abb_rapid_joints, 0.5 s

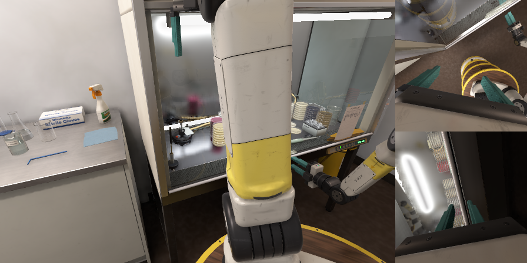R joints 7 78 5 90 128 66 -90, 769 54 19, 70 70 -11, -8 -7 -99, 35. L joints 26 -8 -2 78 -9 106 -31, 341 383 595, 0 0 -100, 0 -100 0, 110. Camera -197 146 671, 80 37 -48, 40 -91 -2
T_ROB_R: MoveAbsJ [6.6,78.0,5.4,89.7,127.9,65.8,-90.1], vmax, fine, tool0;
T_ROB_R: g_MoveTo 34.9;
T_ROB_L: MoveAbsJ [26.3,-8.4,-2.1,77.8,-8.6,106.0,-31.1], vmax, fine, tool0;
T_ROB_L: g_MoveTo 110.0;

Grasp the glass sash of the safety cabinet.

T_ROB_R: MoveAbsJ [3.7,81.0,6.8,82.0,129.6,61.4,-87.9], vmax, fine, tool0;
